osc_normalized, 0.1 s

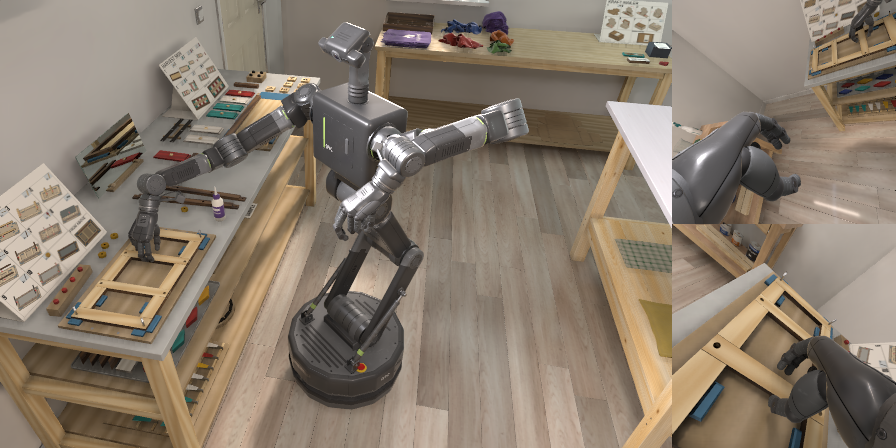R 659 -213 44, 1 -1 -100, 75 66 0, 38, tips 15 20 124, 23 73 125, 7 73 125, -10 40 66, -21 39 59. L 333 396 361, 0 -1 -100, -95 30 0, 46, tips 15 -16 124, 24 -77 125, 6 -77 125, -10 -40 66, -22 -39 60. Base. Camera 967 1093 1119, -50 -61 -62, -78 63 1

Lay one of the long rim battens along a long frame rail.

[-0.023, -0.028, 0.094, 0.000, 0.000, 0.000, 0.21, 0.000, 0.000, 0.000, 0.000, 0.000, 0.000, 0.000, 0.000, 0.000, 0.000, 0.000, 0.000, 0.000, 0.000, 0.000, 0.000, 0.000, 0.000, 0.000, 0.000, 0.000, 0.04, 0.000, 0.000, 0.000, 0.000, 0.000, 0.000, 0.000, 0.000, 0.000, 0.000, 0.000, 0.000, 0.000, 0.000, 0.000, 0.000, 0.000, 0.000]
